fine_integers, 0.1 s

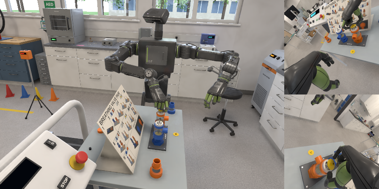R 546 80 144, 5 -1 -100, 78 63 4, 26, tips 16 18 106, 17 76 107, 6 44 68, -10 40 60, -22 40 54. L 519 360 206, -1 0 -100, -78 62 1, 52, tips 15 -13 124, 24 -80 126, 6 -80 125, -10 -40 66, -22 -40 59. Base. Camera 1497 113 692, -89 -14 -43, -16 99 3
54626,8040,14443,13345,27874,276,2632,1631,1830,10618,1684,7564,10671,617,4359,6772,-1000,4005,6004,-2151,3956,5402,51930,35978,20604,13623,-28274,-92,5187,1493,-1305,12430,2402,-8007,12555,613,-7976,12507,-976,-4039,6592,-2156,-3951,5929,0,0,0

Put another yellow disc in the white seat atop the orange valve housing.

54694,8059,14521,13348,27874,274,2746,1613,1691,10572,1634,7591,10776,617,4359,7372,-1030,4050,6421,-2153,3879,5864,51960,35991,20580,13622,-28270,-92,5183,1521,-1258,12429,2400,-7937,12555,608,-8036,12508,-977,-4040,6606,-2109,-3959,5872,-14,-16,0
